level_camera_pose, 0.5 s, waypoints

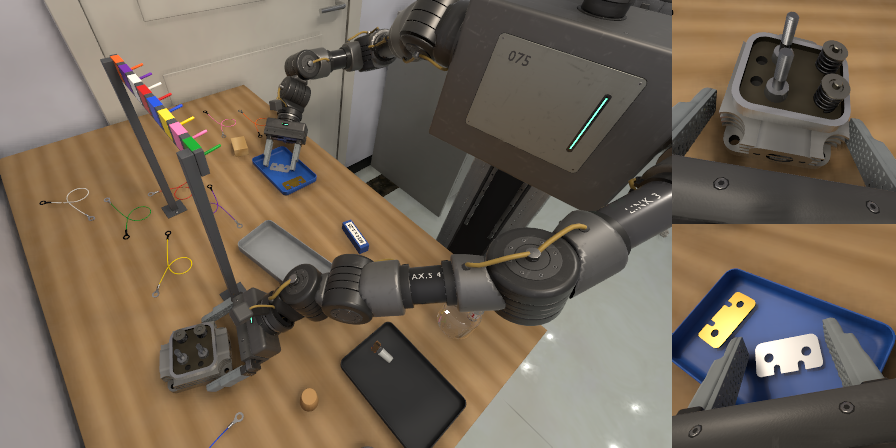R -121 603 722, -15 58 -80, -98 0 18, 65. L -178 593 207, -80 54 -26, -31 0 95, 110. Base. Camera 622, 5 76 65, 100 -6 0
R470651431485558420402500518065 L455648302420554474469500595110 B500500500

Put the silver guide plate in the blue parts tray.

R470644431485557419402500519065 L460643303421555473468500595110
